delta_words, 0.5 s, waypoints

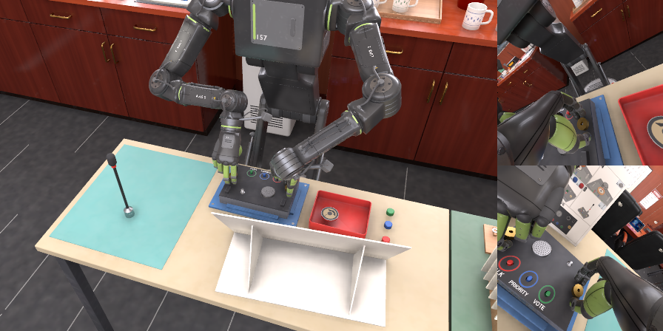R -66 927 922, -1 100 0, -20 0 -98, 31, tips 15 24 125, 24 70 125, 7 70 125, -10 41 63, -22 39 57. L 99 927 865, 1 100 0, -2 0 -100, 32, tips 15 -23 125, 23 -70 126, 6 -70 125, -10 -41 64, -22 -39 57. Base. Camera 1789, -1 69 72, 100 2 0

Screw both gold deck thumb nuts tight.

R up 2 away 3 ccw 60 open 1t500500500i500500500m500500500r500500502l500500501 L right 1 up 1 near 1 ccw 60 close 1t500500500i500500500m500500500r500501502l501500502 B501500500
